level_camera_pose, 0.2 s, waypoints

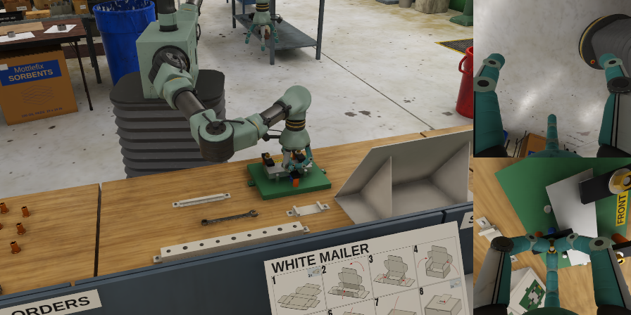R 159 720 1112, 0 100 0, 57 0 82, 8, tips 0 -12 132, 10 6 132, -10 6 132. L 105 553 1959, 0 100 0, -1 0 -100, 142, tips 0 82 147, 71 -41 147, -71 -41 147. Base. Camera 788, -2 52 86, 100 3 0
R540680528500600500557500582008t500500500i500500500m500500500 L526638740500600500499500400142t500500500i500500500m500500500 B500500500

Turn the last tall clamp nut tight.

R540680528500600500570500571000t500513491i482489483m518490484
